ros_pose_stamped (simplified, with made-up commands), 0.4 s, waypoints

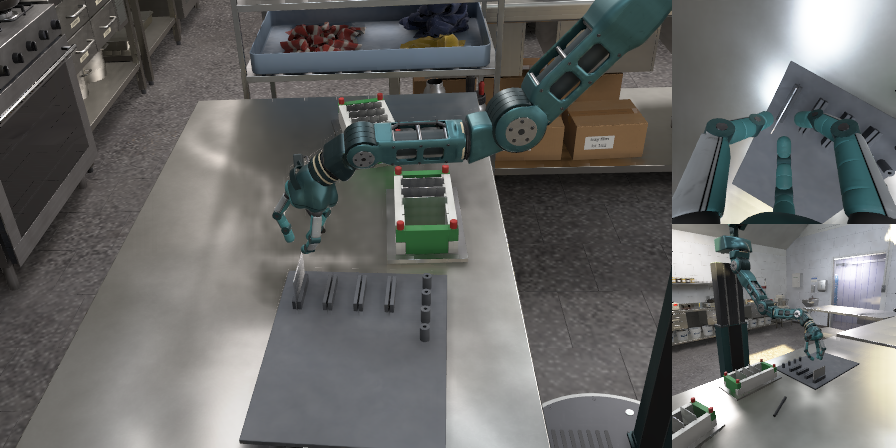R 690 35 142, 25 -3 -97, -96 11 -25, 30, tips 0 -23 153, 20 12 152, -20 11 152. Base. Camera 490 1200 953, 9 -83 -55, -100 -7 -6
pose: {position: {x: 0.6899, y: 0.0345, z: 0.1421}, orientation: {x: -0.659, y: 0.741, z: -0.095, w: 0.081}}
gripper: {position: 0.0297}
thumb: {thumb_x: 0.0000, thumb_y: -0.0234, thumb_z: 0.1526}
index: {index_x: 0.0201, index_y: 0.0116, index_z: 0.1524}
middle: {middle_x: -0.0198, middle_y: 0.0115, middle_z: 0.1524}
base: {forward: 0.0000, left: 0.0000, turn_left: 0.000}

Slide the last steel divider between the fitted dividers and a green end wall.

pose: {position: {x: 0.6991, y: 0.0430, z: 0.1391}, orientation: {x: -0.682, y: 0.720, z: -0.094, w: 0.089}}
gripper: {position: 0.0299}
index: {index_x: 0.0200, index_y: 0.0121, index_z: 0.1523}
middle: {middle_x: -0.0197, middle_y: 0.0119, middle_z: 0.1524}
